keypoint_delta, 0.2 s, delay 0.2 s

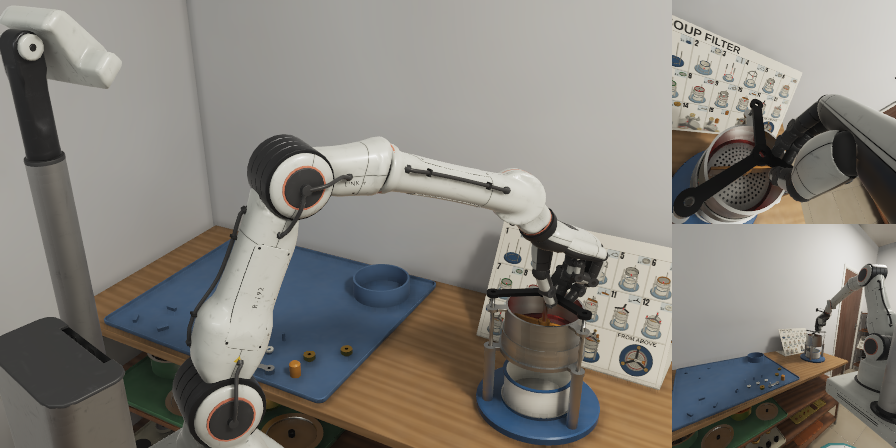R 395 750 1241, 3 100 5, 89 -5 45, 12, tips 22 49 176, 34 81 179, 9 82 178, -15 61 79, -32 60 72. Base. Camera 1036, -2 42 91, 100 4 0

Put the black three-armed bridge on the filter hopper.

R500506500509499504489500494t504534487i496481493m498485493r500500500l501500500 B500500500
